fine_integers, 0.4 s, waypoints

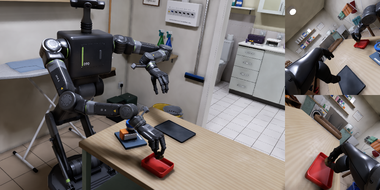R 709 -48 880, 34 8 -94, 91 22 34, 5, tips 15 36 124, 24 56 125, 6 56 125, -10 43 56, -22 42 51. L 447 205 1023, 47 -2 -88, -86 21 -46, 69, tips 16 -4 125, 23 -89 126, 6 -89 126, -10 -40 66, -22 -39 59. Base. Camera 1329 -766 1541, -67 63 -39, 66 75 9
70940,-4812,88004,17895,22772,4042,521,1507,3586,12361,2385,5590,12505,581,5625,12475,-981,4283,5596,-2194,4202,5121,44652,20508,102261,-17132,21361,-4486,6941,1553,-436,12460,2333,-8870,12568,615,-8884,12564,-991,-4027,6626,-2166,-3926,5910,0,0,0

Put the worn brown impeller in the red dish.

71926,-4718,84266,18157,23103,3525,0,1532,4516,12054,2214,5080,12319,570,5189,12309,-988,4294,5564,-2157,4203,5129,44672,20508,102255,-17133,21363,-4485,6943,1603,-472,12459,2332,-8855,12568,618,-8872,12565,-995,-4043,6631,-2145,-3924,5912,-10,6,0
